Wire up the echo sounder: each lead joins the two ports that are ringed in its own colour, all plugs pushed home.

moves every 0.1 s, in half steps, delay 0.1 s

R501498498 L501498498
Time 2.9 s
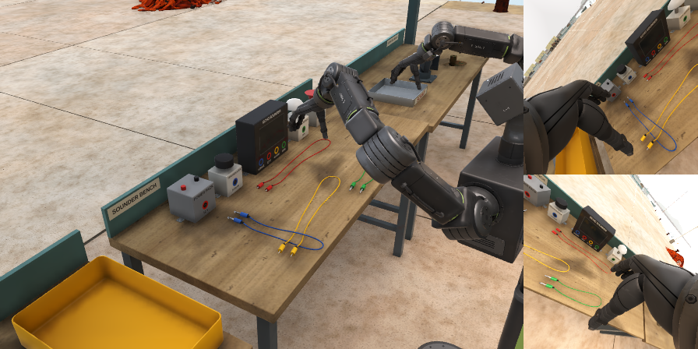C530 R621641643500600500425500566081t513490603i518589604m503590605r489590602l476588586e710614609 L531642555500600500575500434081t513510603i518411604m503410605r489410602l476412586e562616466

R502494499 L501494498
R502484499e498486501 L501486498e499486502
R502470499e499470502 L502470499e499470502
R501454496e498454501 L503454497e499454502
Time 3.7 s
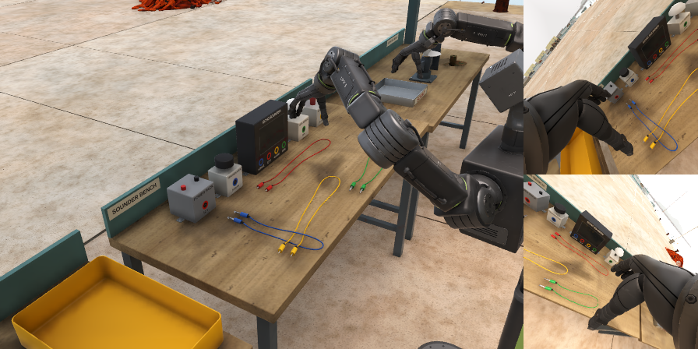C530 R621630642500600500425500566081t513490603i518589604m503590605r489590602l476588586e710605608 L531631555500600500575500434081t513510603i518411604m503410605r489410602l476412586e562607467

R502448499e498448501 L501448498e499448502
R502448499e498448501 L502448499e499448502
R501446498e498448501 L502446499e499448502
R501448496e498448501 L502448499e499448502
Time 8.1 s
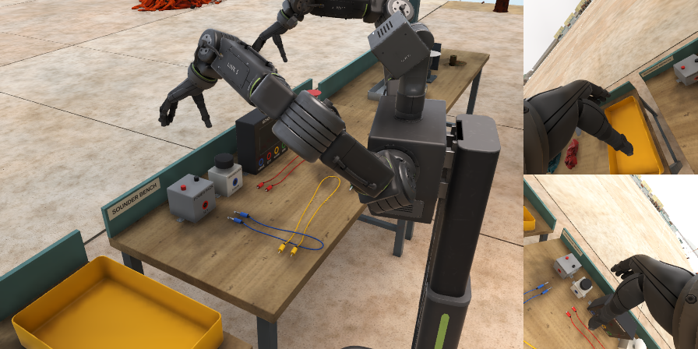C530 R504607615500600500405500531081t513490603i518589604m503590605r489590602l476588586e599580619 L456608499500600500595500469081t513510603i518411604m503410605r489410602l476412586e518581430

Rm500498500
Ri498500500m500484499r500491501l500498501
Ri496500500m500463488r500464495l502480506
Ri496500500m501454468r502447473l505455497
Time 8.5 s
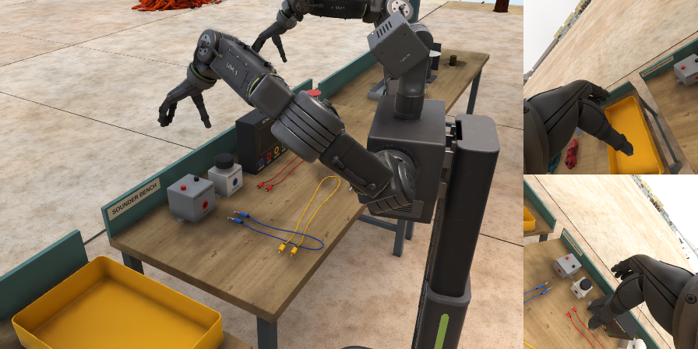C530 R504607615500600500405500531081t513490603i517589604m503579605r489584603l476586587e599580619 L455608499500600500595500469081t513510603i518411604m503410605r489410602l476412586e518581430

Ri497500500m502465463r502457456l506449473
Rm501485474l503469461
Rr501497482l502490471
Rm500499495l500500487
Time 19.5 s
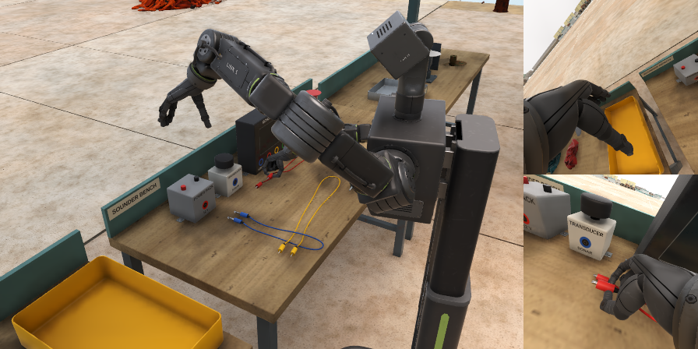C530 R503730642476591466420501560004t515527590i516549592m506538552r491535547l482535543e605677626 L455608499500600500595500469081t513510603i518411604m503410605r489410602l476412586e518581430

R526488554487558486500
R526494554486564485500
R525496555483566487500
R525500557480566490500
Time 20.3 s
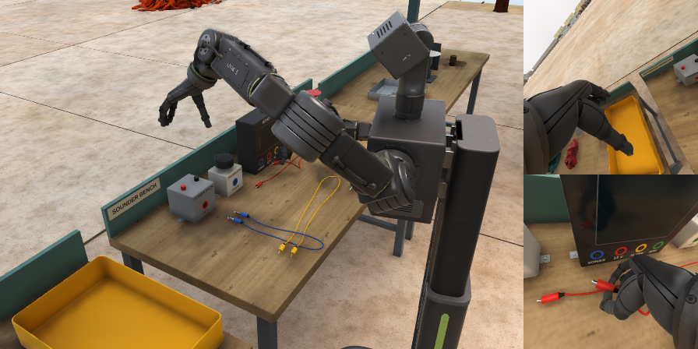C530 R511728662465588469478524594004t515527590i516549592m506538552r491535547l482535543e603678625 L455608499500600500595500469081t513510603i518411604m503410605r489410602l476412586e518581430

R513510554480566498500
R507512548479566502500
R502512544478566504500
R497512537482564505500
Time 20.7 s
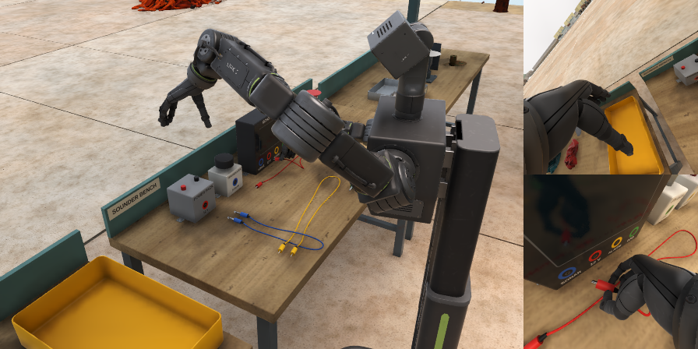C530 R513730671454585474516537592004t515527590i516549592m506538552r491535547l482535543e596680624 L455608499500600500595500469081t513510603i518411604m503410605r489410602l476412586e518581430

R493512529484558506500
R490512520486550504500
R490508514490540505500
R492504506494524505500
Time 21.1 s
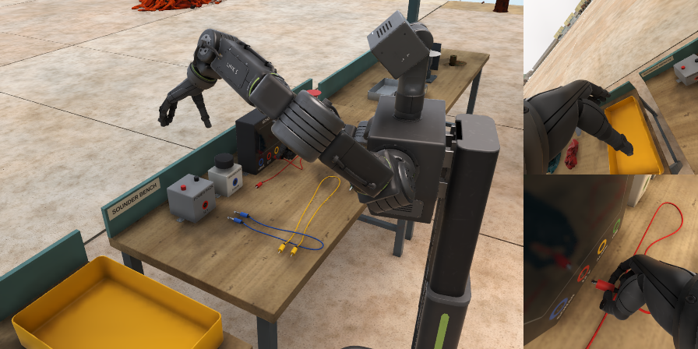C530 R512732678444581483544547576004t515527590i516549592m506538552r491535547l482535543e588682622 L455608499500600500595500469081t513510603i518411604m503410605r489410602l476412586e518581430

R497500503
R502500501500504500500
R502498499
hold
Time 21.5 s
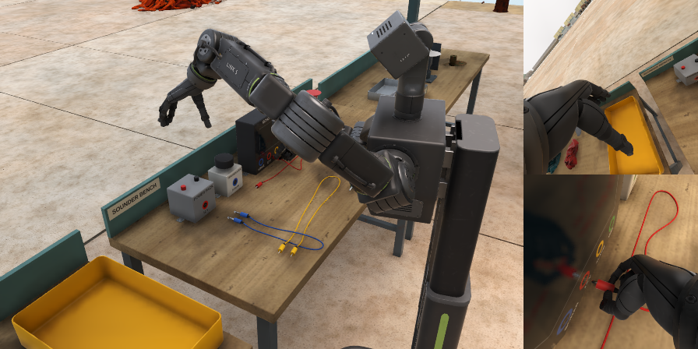C530 R510733679441579487551550570004t515527590i516549592m506538552r491535547l482535543e585682622 L455608499500600500595500469081t513510603i518411604m503410605r489410602l476412586e518581430

hold
R494496498499504498500
R490494499495506494500t503509496r500501500
R487494500
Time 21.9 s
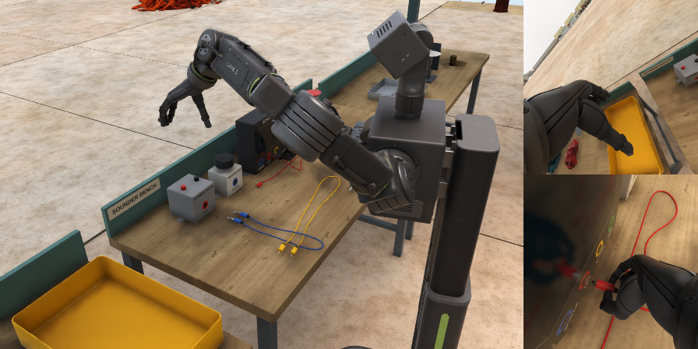C530 R510733679441580487552550569004t515527590i516549592m506538552r491535547l482535543e584682622 L455608499500600500595500469081t513510603i518411604m503410605r489410602l476412586e518581430

R487496502
R488498505500502500500
R488498505
hold
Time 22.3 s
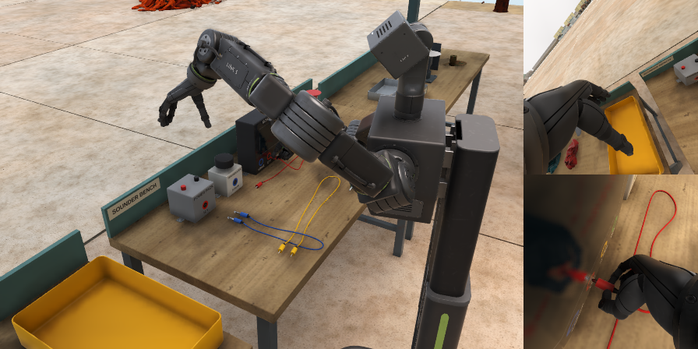C530 R508732680443581487555550567004t517527590i516549592m506538552r491536547l482535542e580680622 L455608499500600500595500469081t513510603i518411604m503410605r489410602l476412586e518581430

hold
hold
R499498502
hold
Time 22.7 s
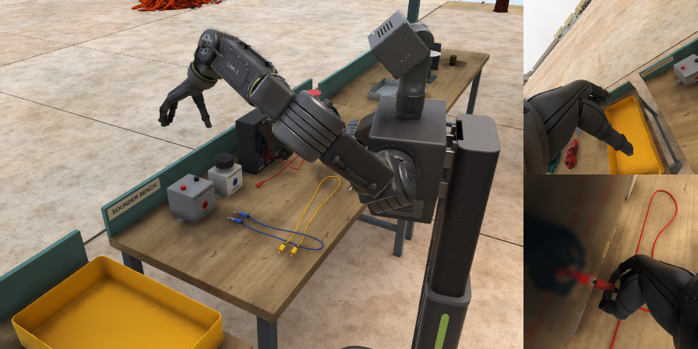C530 R507732680442581487555550567004t516527590i516549592m506538552r491536547l482535542e578680621 L456608499500600500595500469081t513510603i518411604m503410605r489410602l476412586e518581430

hold
Rt502515493i502486491m500500501l500499501
Rt503522487i504480485
R499498502503502503500t503523486i504480484
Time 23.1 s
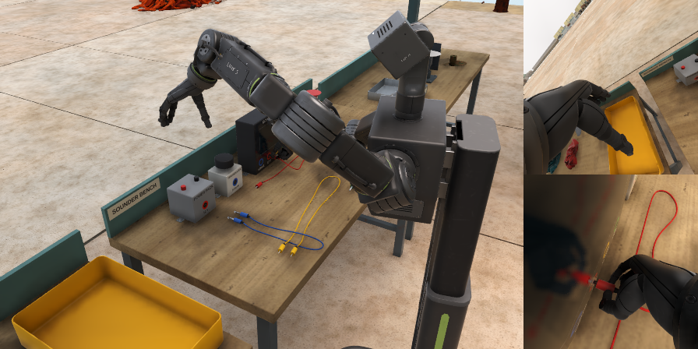C530 R507732680442581488555550567004t516527590i516548592m506538552r491536547l482535543e578680622 L455608499500600500595500469081t513510603i518411604m503410605r489410602l476412586e518581430

R499498504506504508500t504524485i505479484
R499498504509504511500l500501500
R496498505509506511500
R493496504508504509500
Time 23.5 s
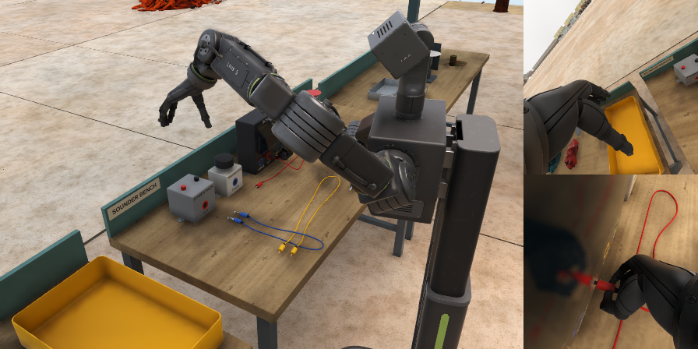C530 R506732680439579491555550567003t515527590i515548591m506538553r491536547l481535543e580681621 L455608499500600500595500469081t513510603i518411604m503410605r489410602l476412586e518581430

R486494506
R483494508
R481494509
hold
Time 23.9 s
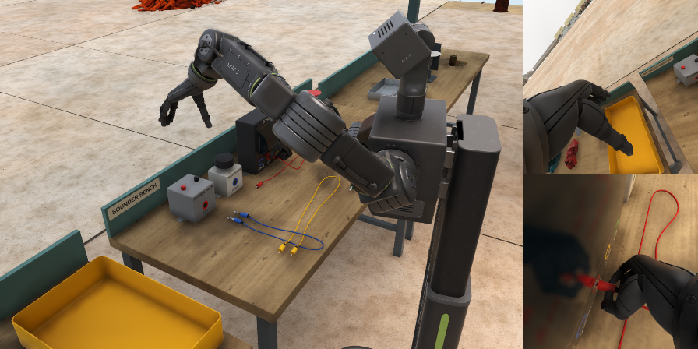C530 R505732681437577494554549568003t514528590i515548592m506538553r491536547l481535543e580682621 L456608499500600500595500469081t513510603i518411604m503410605r489410602l476412586e518581430

R488494505
Rt505523485i505478483m500500499
hold
hold
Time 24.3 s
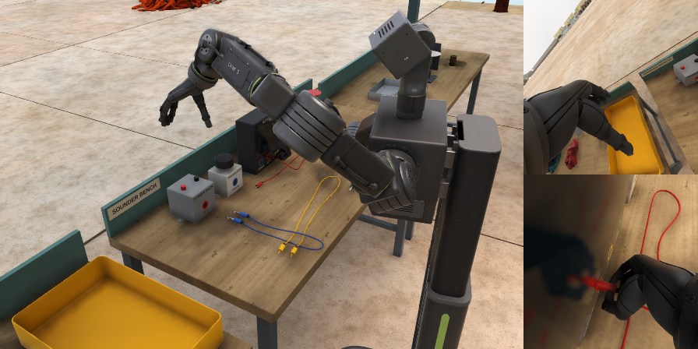C530 R505732682437577494554549568003t512528590i515549592m506538553r491536547l481535543e578681620 L456608499500600500595500469081t513510603i518411604m503410605r489410602l476412586e518581430

hold
R498496499t504512494i503487493
R505496497t501500500i500499500
R507496496t500499500i500501500
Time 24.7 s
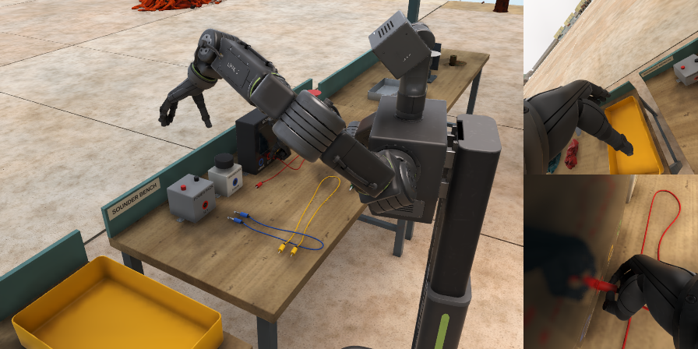C530 R504732682437577494554550568003t511528590i515549592m506538552r491536547l481535543e578681621 L456608499500600500595500469081t513510603i518411604m503410605r489410602l476412586e518581430

R507494496t500498500i500501500
R514488494t500498499i500501499
R523480492500498500500t500497499i500501499e528498510
R532468484501492498500t501494500i499507499m500499504r500500501l501499502
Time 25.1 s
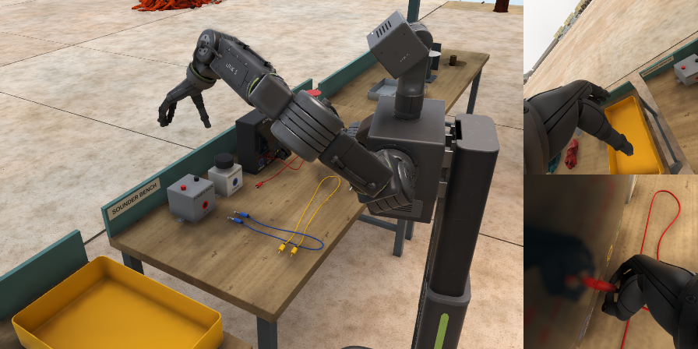C530 R505732681436577494554550568007t511526590i515552593m506538552r491536547l481535543e581682621 L455608499500600500595500469081t513510603i518411604m503410605r489410602l476412586e518581430

R534460477503482497500t502496501m500498506r500497503l500499503
R534456468508468494500m500498506r500498505l501498504e567488520
R530454463511454493500i500501500m500500505r500499503l500500503e573470530
R523458459513444491500m500501504r500500502l500500501e568462531
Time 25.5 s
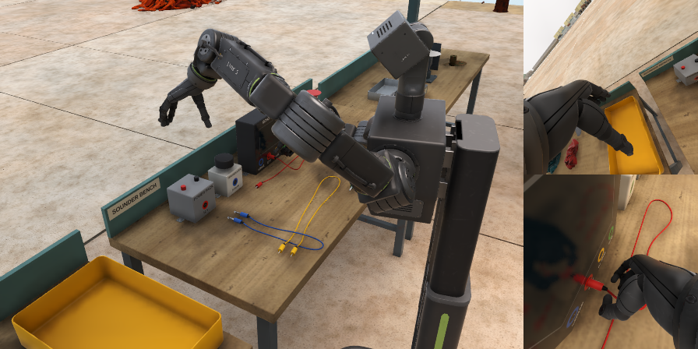C530 R511726678438578491549547573014t513521590i514558592m506536558r491534550l481534546e590681623 L455608499500600500595500469081t513510603i518411604m503410605r489410602l476412586e518581430

R514462454515436490500t501500500r500500502l500500501
R502472452517434491500l500500501
R489478453519432493500r500500502
R478488454520432496500r500500502l501500501
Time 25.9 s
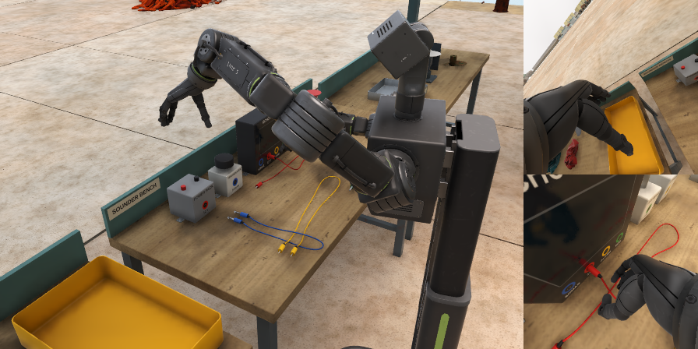C530 R513719670450584477519536591014t514521590i514558592m506537562r491534553l481534548e602675628 L455608499500600500595500469081t513510603i518411604m503410605r489410602l476412586e518581430

R471496456519432499500
R465504456520432502500
R460510459520434504500l500499501
R458518458519434506500
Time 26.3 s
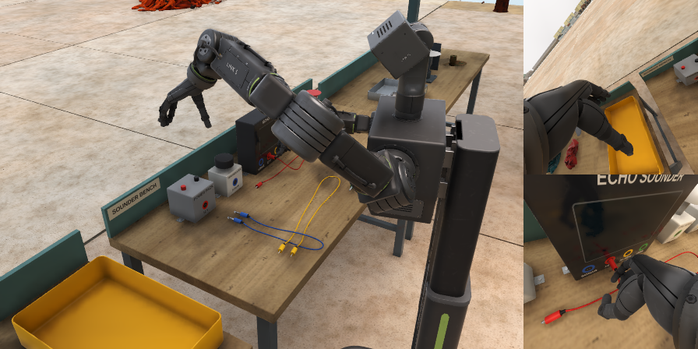C530 R509719663461587470485526595014t514521590i514558592m506537562r492534555l482534549e602674629 L455608499500600500595500469081t513510603i518411604m503410605r489410602l476412586e518581430

R456524460519434506500m500500501
R457528462521434508500
R458530465519434512500
R466532467517438513500
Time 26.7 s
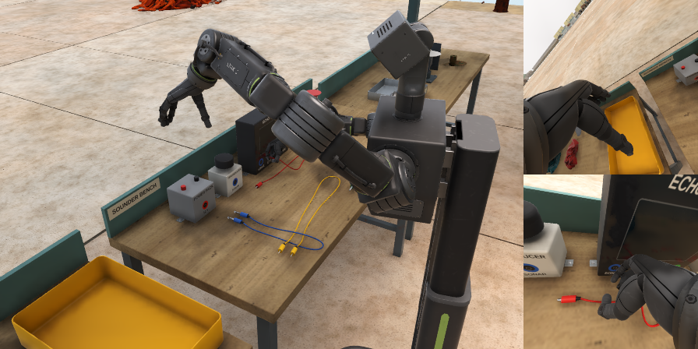C530 R502723656471590467449515585014t514521590i514558592m506537562r492534555l482533550e599675628 L455608499500600500595500469081t513510603i518411604m503410605r489410602l476412586e518581430

R473532471515442513500
R482530478511450512500
R488524484510460509500
R495516490507476506500
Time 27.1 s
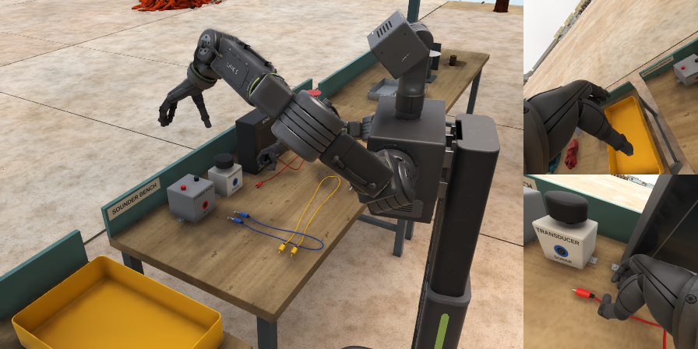C530 R497729651476591465422504562014t514521590i514558592m506537563r492534555l482533550e595677627 L455608499500600500595500469081t513510603i518411604m503410605r489410602l476412586e518581430

hold
R501500496
hold
hold
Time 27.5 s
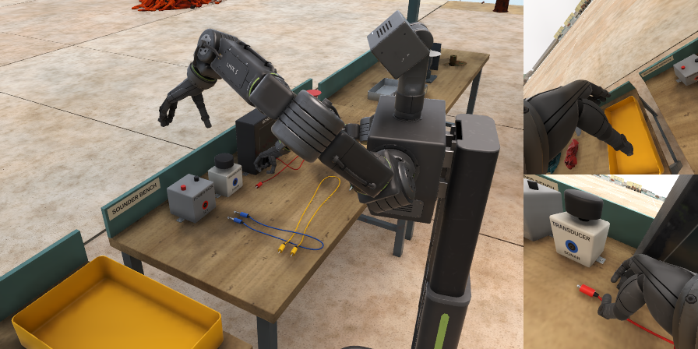C530 R496731650478591465416500554014t514521590i514558592m506537563r492534555l482533550e594678626 L455608499500600500595500469081t513510603i518411604m503410605r489410602l476412586e518581430

R485520475500502500500
R469540455500506500500
R471552458
R485550475
R497538491
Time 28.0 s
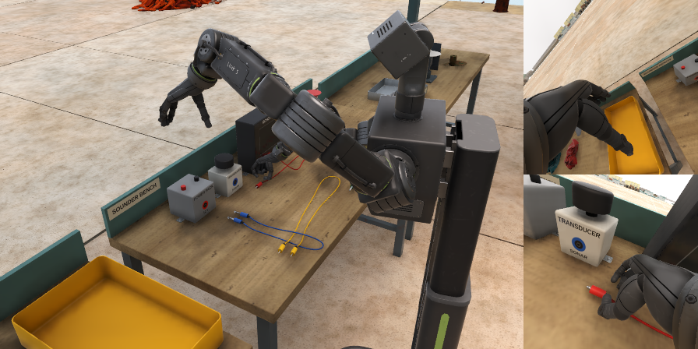C530 R492736645477591466417500556014t514521590i514558592m506537563r492534555l482533550e591681623 L455608499500600500595500469081t513510603i518411604m503410605r489410602l476412586e518581430

R501526496
R502512499
hold
R501500498
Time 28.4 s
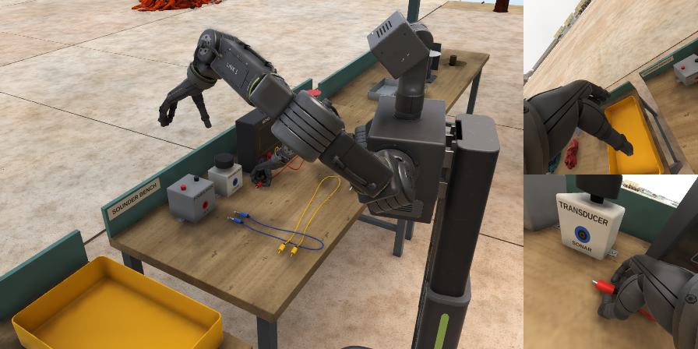C530 R491742644477591466417500556014t514521590i514558592m506537563r492534555l482533550e589683621 L455608499500600500595500469081t513510603i518411604m503410605r489410602l476412586e518581430

hold
hold
R502498499t500503500i500497500
R505496497t500505500i500495500
hold
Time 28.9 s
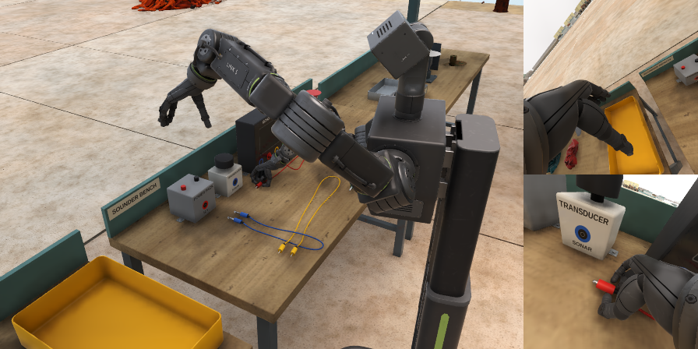C530 R491742644477591466417500556012t514522590i514556592m506537563r492534555l482533550e589683621 L455608499500600500595500469081t513510603i518411604m503410605r489410602l476412586e518581430

Ri501495500
Ri501495500
Rt501502500i501495500
Rt500498500i500499500
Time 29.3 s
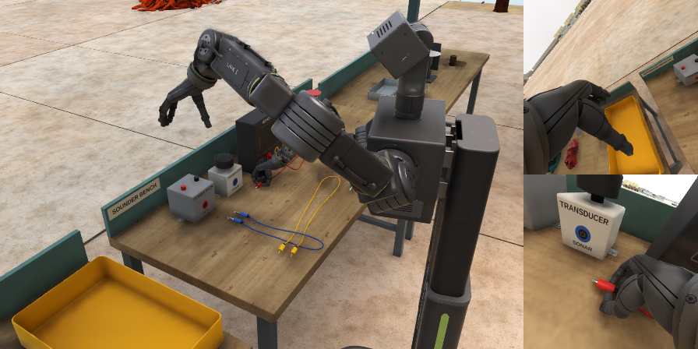C530 R492742644477591466417500556006t514525590i515551592m506537563r492534555l482533550e589683621 L455608499500600500595500469081t513510603i518411604m503410605r489410602l476412586e518581430

Rt500502499i500497498m500500499
Rt501506497i501494496m500500497r500500498l501500498
Rt501509496i501492495
R501492498i501493496m500500497r500500497
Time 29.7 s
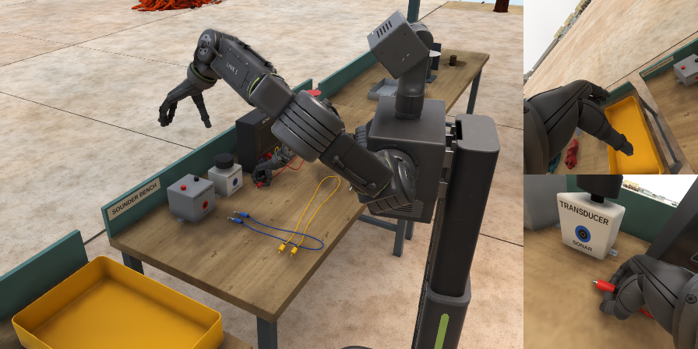C530 R492742644477591466417500556004t515526590i515549591m506537561r492534554l482533549e589683621 L455608499500600500595500469081t513510603i518411604m503410605r489410602l476412586e518581430

R501486498t501509497i502492497m500500497l501500498
R502478499r500500498
R502470499m500500497r500500498l500500498
R502462499i500491495r500500498l500500498
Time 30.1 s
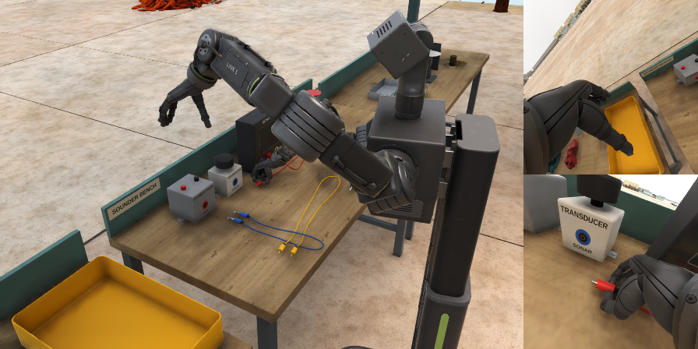C530 R492740644477591466417500556004t514527590i517549592m506537557r492533552l483533547e590683622 L455608499500600500595500469081t513510603i518411604m503410605r489410602l476412586e518581430

R501460498
R501470498m500500498r500500498l500501498
hold
hold
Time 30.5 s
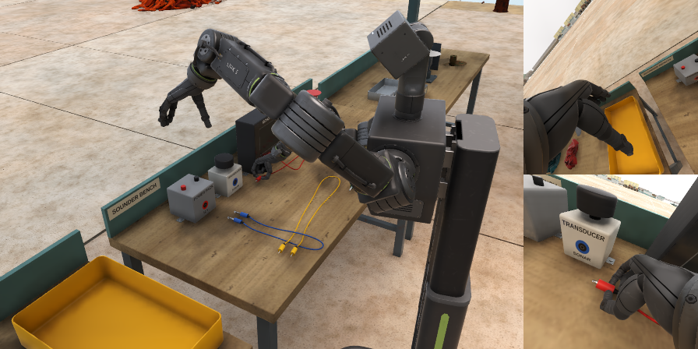C530 R492734644477591466417500556004t514527590i515549592m506537555r492533549l482534544e591681623 L455608499500600500595500469081t513510603i518411604m503410605r489410602l476412586e518581430

Rm500501498r500501499l500501499
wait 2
R512490489497508497500
R520484475494516492500r500501499e522492509
R523478459489528486500
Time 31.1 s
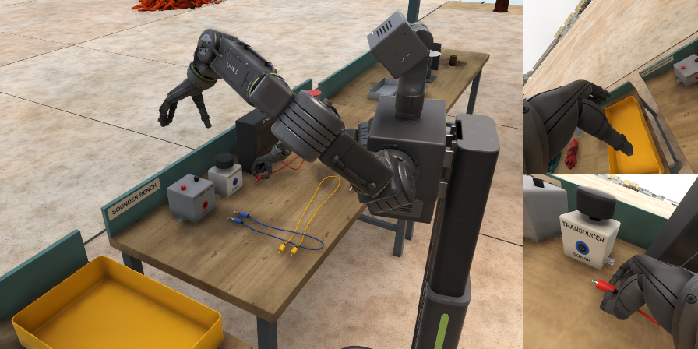C530 R492734644477591466418500557004t514527590i515549592m506538553r492534548l482535543e592681624 L455608499500600500595500469081t513510603i518411604m503410605r489410602l476412586e518581430

R517480449487538481500
R506478437481548480500
R495480426479552479500
R481480417477554481500r499501499
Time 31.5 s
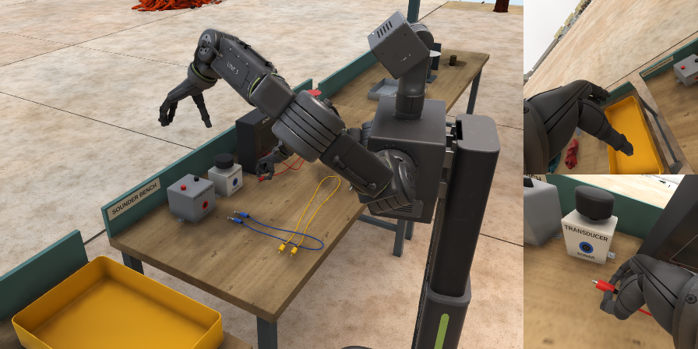C530 R495731636478591464431512571004t514527590i515549592m506538553r492535547l482535543e595681624 L455608499500600500595500469081t513510603i518411604m503410605r489410602l476412586e518581430

R470482410474556482500
R459486405472556483500e428522468
R452488402472554483500e416502479
R443490404471554485500e410488486
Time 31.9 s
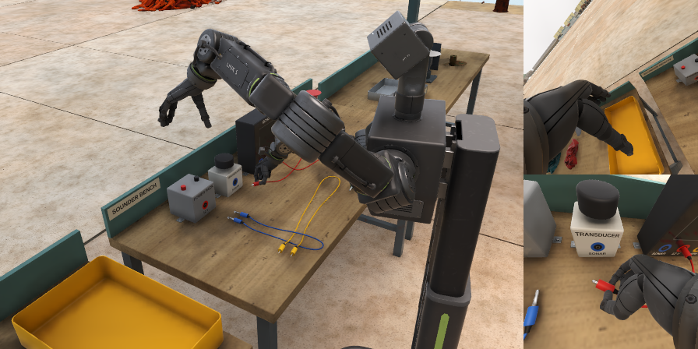C530 R490728621475587458460531586004t514527590i515549592m506538553r491536547l482535543e587687618 L455608499500600500595500469081t513510603i518411604m503410605r489410602l476412586e518581430

R438494407470554489500e406480487
R433498409469556493500e405474484
R429500414468556495500e406472479
R429504423468554497500e411474470
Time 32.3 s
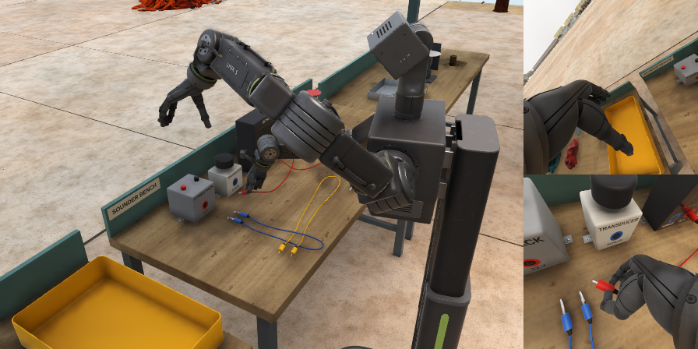C530 R479727605467581452491548587004t514527590i515549592m506538553r491536547l482535543e572684615 L455608499500600500595500469081t513510603i518411604m503410605r489410602l476412586e518581430

R427506430469554499500e417478463
R427510443468554501500e424478461
R430514456469554505500e433486457
R435516472471552508500
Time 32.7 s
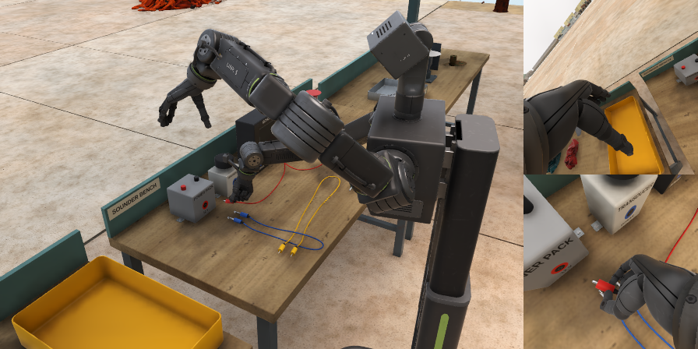C530 R466728592452573451518563575004t514527590i515549592m506538553r491536547l482535543e558680610 L455608499500600500595500469081t513510603i518411604m503410605r489410602l476412586e518581430

R444518485472550509500
R455516497477542508500
R468514503481534507500
R482510505
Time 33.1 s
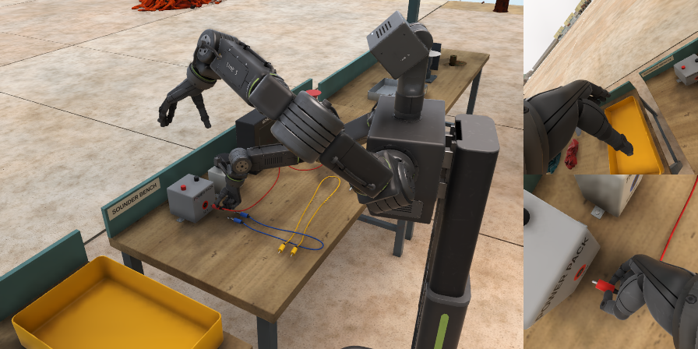C530 R454731589434562457536576554004t514527590i515549592m506538553r491536547l482535543e549680601 L455608499500600500595500469081t513510603i518411604m503410605r489410602l476412586e518581430

R494504505494510505500
hold
hold
hold
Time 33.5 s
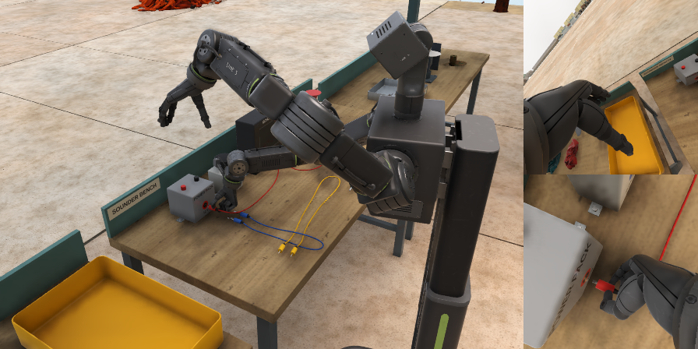C530 R452732590430559459538579548004t514527590i515549592m506538553r491536547l482535543e549680600 L455608499500600500595500469081t513510603i518411604m503410605r489410602l476412586e518581430

hold
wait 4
R499498504502502501500
R493498508503502503500
R491498510
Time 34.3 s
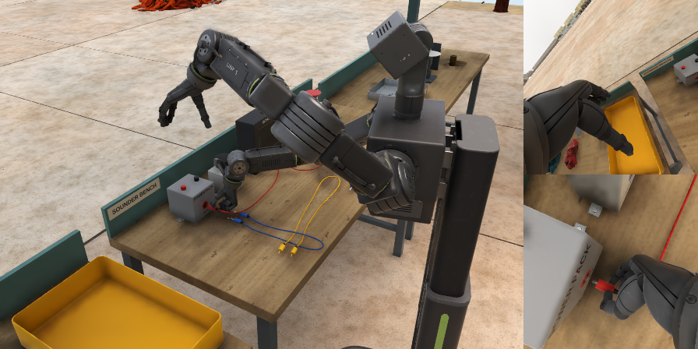C530 R452732590430559460538579549004t514527590i515549592m506538553r491536547l482535543e549680600 L455608499500600500595500469081t513510603i518411604m503410605r489410602l476412586e518581430

R489498507
R489500507
R489498507
hold
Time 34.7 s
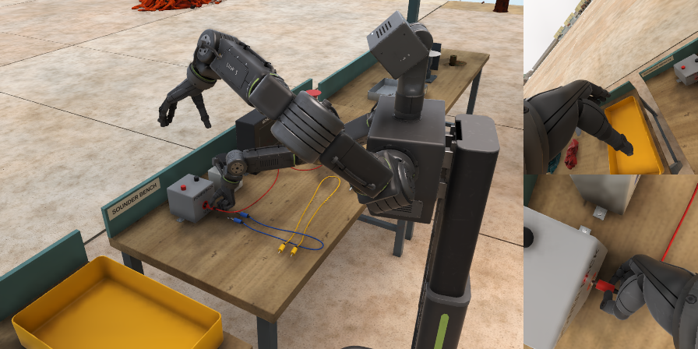C530 R450732592429558460537579549004t514527590i515549592m506538553r491536547l482535543e547680600 L455608499500600500595500469081t513510603i518411604m503410605r489410602l476412586e518581430

hold
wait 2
Rt502514492i503486491m500500501r500500501
R499498502501500502500t504522486i505480485
R497498503503504503500i505479484
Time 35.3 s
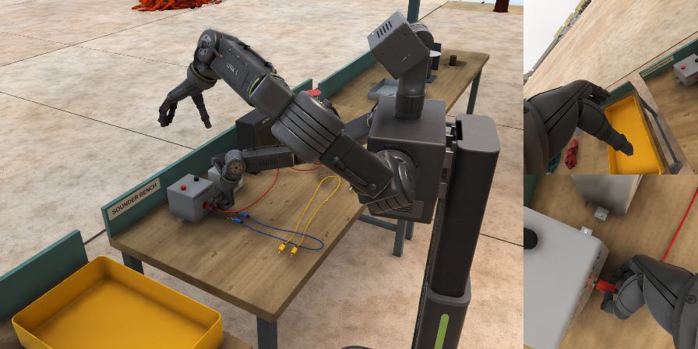C530 R449732592429558461537579549004t514527590i515549591m506538553r491536547l482535543e546679599 L455608499500600500595500469081t513510603i518411604m503410605r489410602l476412586e518581430

R494498507503506505500t504523485i505478483r500501500
R491498510m500500499
R490496514501504502500t504523485i505477483
R487496515
